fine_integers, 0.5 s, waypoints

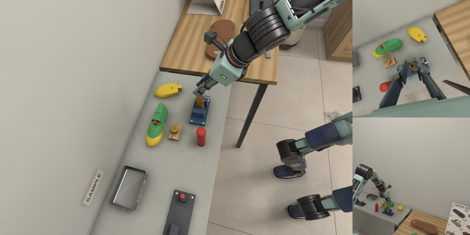R 597 -224 953, 45 -25 -86, -49 -87 0, 23. Camera 665 185 1472, 4 -51 -86, -99 11 -11
59678,-22449,95317,28059,-7388,7773,2282

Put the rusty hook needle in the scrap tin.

59666,-22385,95294,28046,-7382,7791,0
